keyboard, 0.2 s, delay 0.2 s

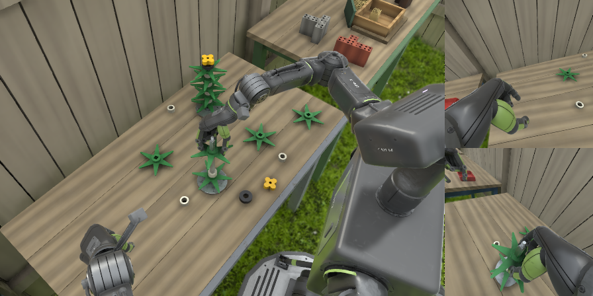R -11 798 590, -3 93 -36, -99 3 15, 27, tips 15 16 125, 15 72 125, 6 45 63, -10 42 56, -22 42 51. L -217 762 304, 20 92 35, 87 -1 -49, 25, tips 15 -19 124, 15 -74 125, 6 -43 74, -10 -40 66, -21 -39 60. Base. Camera 1730, 2 80 60, 100 -2 0

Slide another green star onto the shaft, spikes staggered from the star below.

R> f28 w1 x15 ring 0 1 0
